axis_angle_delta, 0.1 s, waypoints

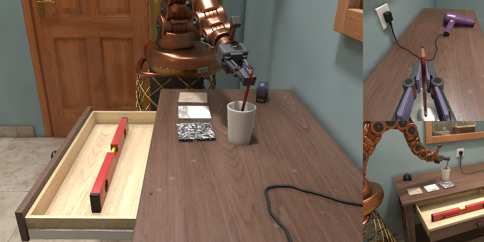R 753 193 981, 92 26 -29, 27 -96 0, 6. Camera 1562 37 1230, -91 -1 -41, -1 100 0

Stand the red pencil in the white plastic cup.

position: -0.2 -0.1 -2.4; rotation: -0.18 0.98 0.06 0.7; gripper: 0.0
